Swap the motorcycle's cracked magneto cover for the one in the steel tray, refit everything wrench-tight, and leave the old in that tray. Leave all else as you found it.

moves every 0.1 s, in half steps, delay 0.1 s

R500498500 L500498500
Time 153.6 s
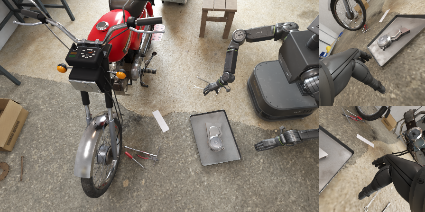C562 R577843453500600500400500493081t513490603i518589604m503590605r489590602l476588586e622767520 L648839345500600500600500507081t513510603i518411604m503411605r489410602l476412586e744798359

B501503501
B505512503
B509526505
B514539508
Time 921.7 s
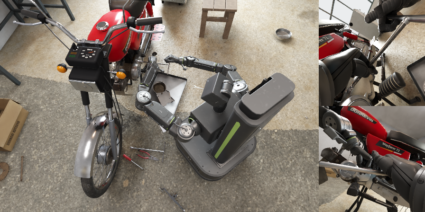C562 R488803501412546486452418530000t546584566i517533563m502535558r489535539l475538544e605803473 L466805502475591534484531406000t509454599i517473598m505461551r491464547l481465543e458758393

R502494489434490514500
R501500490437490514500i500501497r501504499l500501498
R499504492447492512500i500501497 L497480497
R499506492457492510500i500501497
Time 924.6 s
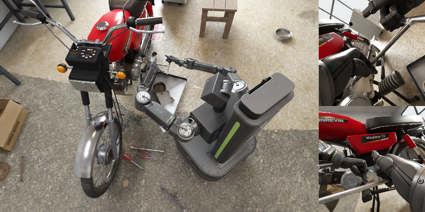C562 R488800499409522466460442571000t546584566i520539547m505538545r485528545l474536544e606806470 L465805502475591534484531406000t509457601i517472598m505462552r491464547l481465543e458758393

hold
R501508490
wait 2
R500500494465492512500 L501466498
R500494497479492508500 L503470500
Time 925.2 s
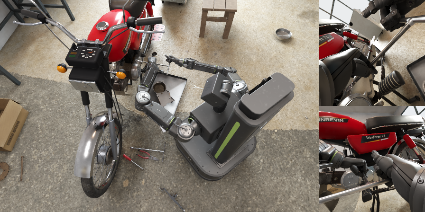C562 R488800499409523466459442571000t546584566i520539547m505538545r485528545l474536544e606806470 L465805502475591534484531406000t509457600i517472598m505462552r491464547l481465543e457758393

R501488498492492506500 L503474500
R501484498496492505500 L503480500
R500484497499492504500 L503484500t511464469i507527472
R498486496500492503500i500501497m499502497r504507493l501502499 L503488500
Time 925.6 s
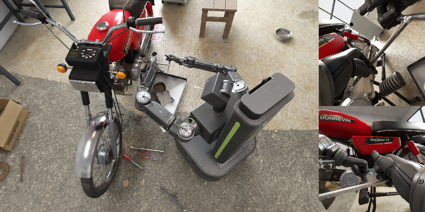C562 R488798500410529469457434562000t546584566i520539547m506538545r485529543l475536544e606804472 L465804502475590535484531406000t509455600i517473597m505461551r491464547l481465543e458758393

R498492496495492503500t502500500i499499506m499498507r504504501l501500505
R498496496489494504500t505498501i499505526m498503528r505505519l501507522 Lt511466471i508528470
Rt506498501i500522539m498526546r505521539l500518529
Rt506497501i501529533m499533539r505541543l498524526 L503494497t511467473
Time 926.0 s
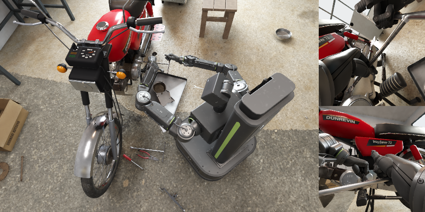C562 R489797500410532470456431557000t549583566i519538562m504536562r486526551l476537558e606802473 L465804502475591534485531406000t510454599i517472598m505461551r491464547l481465543e458758393

R495498496i501525517r500550528l497522514
Ri501513505m500514505r498526509l497515505
Ri500505501m500506501r499506501l497509501
Rt501500500m500503501r500495500
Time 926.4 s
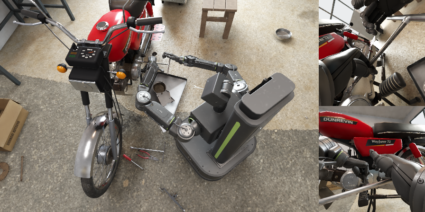C562 R489796500410530468457433560000t553580567i520566588m504568593r489571589l473562578e606802473 L465804502475591534485531406000t510454599i517473597m505461551r491464547l481465543e458758393

Rr500496500 Lt510467474i507527472
hold
Rl500499500
Rl501498500 Lt510468474i508529468
Rl501497500
Rl501496499
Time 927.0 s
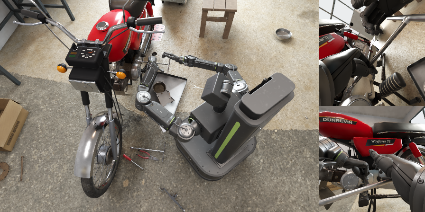C562 R489796500410529468457433561000t554580567i519568588m504571593r489566589l472564578e606802473 L465804502475591534485531406000t509454599i517472598m505461551r491464547l481465543e458758393

Rl501495499
Rl501494499 Lt511466472i508528470
Rl501495499
hold
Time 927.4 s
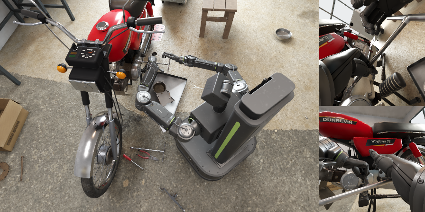C562 R489796500410529468457433561000t554580567i519568588m504571593r489566589l473558577e606801473 L465804502475591534485531406000t509455600i517472598m505461551r491464547l481465543e458758393

R495502496503496503500l501498499
R496506499511496502500
R497510500523496499500l501500500
R496512502532496496500
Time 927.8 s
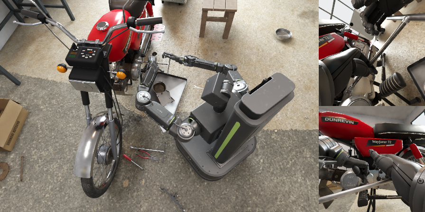C562 R489797500410531469456431558000t554580567i519568588m504571593r489566589l474555576e606802473 L465804503475591534485531406000t509456600i517472598m505461551r491464547l481465543e458758393

R496514502538496496500l500501501e486504498 Lt511465470i507527470
R496518505541496496500l499502501
R497520503544496496500
R496522502545496494500
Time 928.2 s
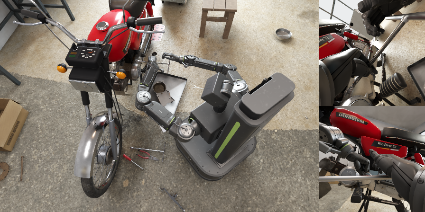C562 R488799501411539475454422543000t554580567i519568588m504571593r489566589l474556576e605802473 L465804503475591534485531406000t509455600i517472598m505461551r491464547l481465543e458758393

R496524502545496494500l500501500
R496526499543496493500
R496526499539496495500 Lt511466471i507527471
R496522499532496496500
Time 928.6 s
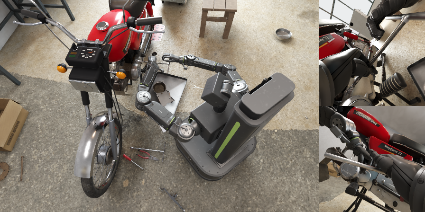C562 R488804502413548488451415519000t554580567i519568588m504571593r489566589l473558577e604802473 L465804503475591534485531406000t509455600i517473597m505461551r491464547l481465543e458758393

R496518499523496499500
hold
Ri500489494m500488493r501488493l501491494 Lt511467473i508527470
hold
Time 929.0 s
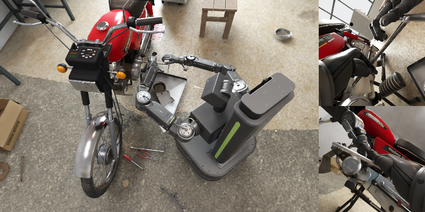C562 R488806502414550494450414507000t554580567i519567588m504570593r489566589l474558577e604803473 L465804502475591534485531406000t510454599i517473598m505461551r491464547l481465543e458758393

Ri499490494m500489493r501489493l501491494
Ri499491493m500490492r500491492l501493493
Ri500492492m500491491r500492491l501494493
Ri500493492m500492491r500493491l501495493
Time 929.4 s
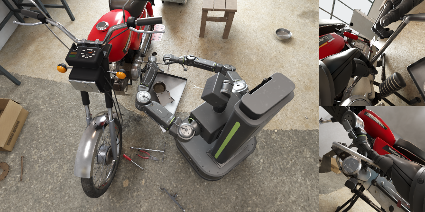C562 R488806502414550494450414507000t554580567i519553579m504554583r489550578l475546567e604803473 L465804502475591534485531406000t510454599i517473597m505461551r491464547l481465543e458758393

Ri500495491m500494491r500495491l500496493 Lt510468474i507527471
Ri500495491m500495490r500495491l500496492
Ri500495491m500495490r500495490l500497492
Ri500495491m500494490r500495490l500497492 Lt510469476i508528469
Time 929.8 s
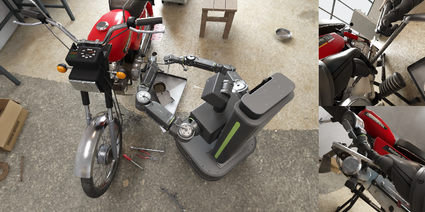C562 R488806502414550494450414507000t554580567i519546567m504546570r490543566l475540558e604803473 L465804502475591534485531406000t510454598i517473598m505461551r491464547l481465543e458758393

Ri500496491m500495490r500496490l500497492
Ri500501500m501500500r501500500l500500501
Rt499501500i500500499m500500499r500500499l501500500
Rt497501500i500500498m500500499r500500499l501500500
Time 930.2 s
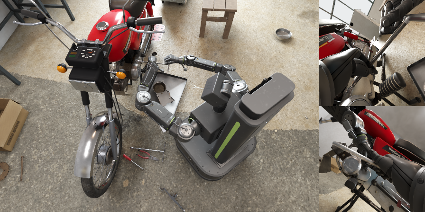C562 R488806502414550494449414507000t554580567i519542561m505542563r490539559l475538552e604803473 L465804502475591534485531406000t510454599i517473597m505461551r491464547l481465543e458758393

Rr500500498l500500499
Ri500500497m500500496r500500497l500500499
Rt497501499i500500496m500500496r500500497l500500499 Lt510468474i508527471
Rt496502499m500500496r500500496l500500498
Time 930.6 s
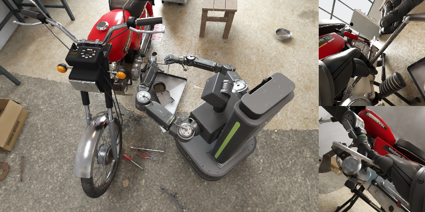C562 R488806502414550494449414507000t551581567i519542560m504542559r490540556l476538551e604803473 L465804502475591534485531406000t510454599i517473597m505461551r491464547l481465543e458758393

Rt496502499i500500496m500500496r500500497
Rt497502499m500500496r500500497l500500498 Lt509468475i508528468
Ri500500496m500501496r500501497
Rm500501496r500501497l500500498
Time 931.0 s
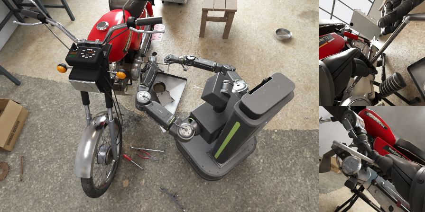C562 R488806502414550495449414507000t547584566i519542559m504541555r490540552l476538549e604803473 L465804502475591534485531406000t509454599i517473597m505461551r491464547l481465543e458758393

R498500496497496500500t499500500m500501496r499501497
Rt501499501i501500496 Li508527470
Rt504498501m500501496r500501497l500500498
Rt506497501r500501497
Rt506497501i500500496m500501496r500501497 Lt508474483i506522479m500501501
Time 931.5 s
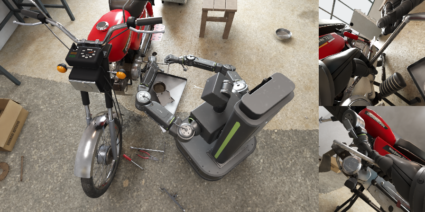C562 R488806502414551495449414506000t548583566i519542558m504541554r489539550l476538547e604802473 L465804502475591534485531406000t509454599i517473597m505461551r491464547l481465543e458758393

R501496496r500501497l499500499 L501494496t502491496i502509494m500500501
R501492496m500501496r500501497l499500499 L501498496t500501500i500499500
Ri500500496r500501497
R501494496l500501499 L504500495t501500499i500499499
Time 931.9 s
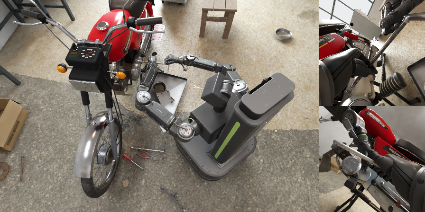C562 R488806502414551495449414506000t553581567i519542558m504541554r490539549l475538545e604802473 L466804502475591535485532406000t509457600i517471598m505461551r491464547l481465543e458758393

Rr500501497 L517500493t501501500i500498500
Rm500501496l500501499 L535500491t502503501i499494502m500501501r500500501l500500501
Ri500500496r500501497 L546500490i499493502
L548500491t504503501i499493503m500501501
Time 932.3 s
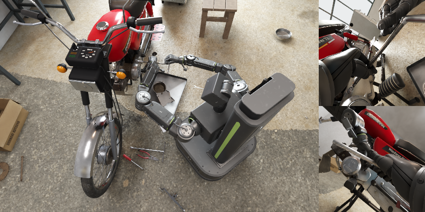C562 R488805502414551495449414506000t553581567i519541557m504541554r490538548l475538545e604802473 L467804502476591534484531406000t507459600i517470597m505461552r491464547l481465543e458758393

Rm500501496r500501497l500501499 L532500494
Lt504504501i500495503m500500501
Li500497502
Rr500502497 Lt506513505i498485508m500502510r500502507l501502506
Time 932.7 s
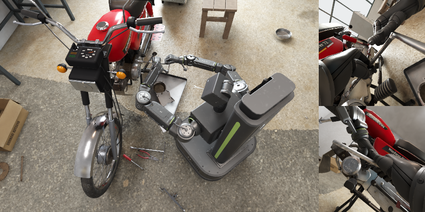C562 R488805502414550495449414506000t553581567i519541557m504540553r490538548l475538544e604802473 L474804501476591534484531406000t508459600i517468597m505462552r491464548l481465544e458758393

Rl500500499 Lt505513505i498487508
hold
Rm500501495 Lt505509503i498494504m500499505
Rr500502497l500501499 Lt506495499i500502499
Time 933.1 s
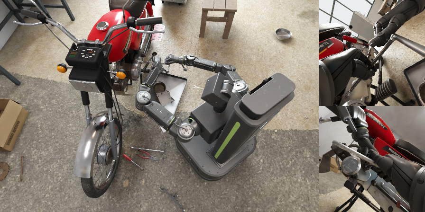C562 R488806502414550495450414506000t553581567i519541557m504540553r490537547l475538544e604803473 L474803501476591534484531406000t508466603i515461603m505465558r491466555l482467549e458758393

Lt505471486i505526484m500499501r500500498l500500498
Lt508457470i510537466m500499499l501500498
Ri501500496l500501499 Lt509457466i511538462m500500498r500500497
Rr500502497 Lt510462471i509533468m500500498l501499498
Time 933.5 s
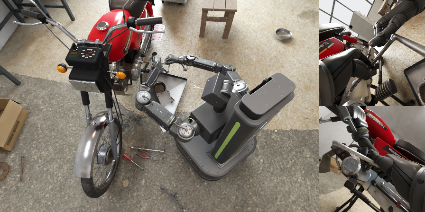C562 R488806502414550495450414506000t553581567i519541557m504540553r490537547l475538544e604803473 L474803501476591534484531406000t509464602i515462603m505463558r491466554l482467548e458758393

Lt511468474i506522479m500499498r500500498
Li505520481r500500498l500500498
Rl500501499 Li505520482r500500498l500500498
Rr500502497 Lt510472478i506522477m500502500r500500498
Lt509474480r500499498l500499498
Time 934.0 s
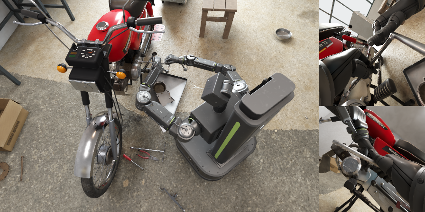C562 R488805502414550495450414506000t553581567i519541557m504540553r490537547l475538543e604803473 L474804501476591534485531406000t509454597i517473597m505460553r491466551l482467546e458758394

Lt509475481i506522477r500499498
Rl500501499 Lt508476483i505520480r500499498
Ll500499499
Li505520480r500499499
Li506520478
hold
Ri500500496
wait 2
R518498495 L517498493499502502500
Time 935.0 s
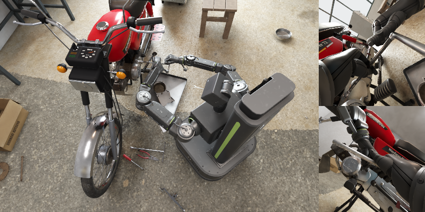C562 R488805502414550496450414506000t554581567i519540557m504540553r490537547l476537543e604803473 L474804501476591534485531406000t510453597i518475594m505461552r492464547l481465543e458758394

R532502494 L532500491496502502500e509490511
R544518501487494499500 L544516499490502502500
R543538511482496500500i500500496r500502497 L543532511487502502500
R537556522475496502500 L537548524485502502500
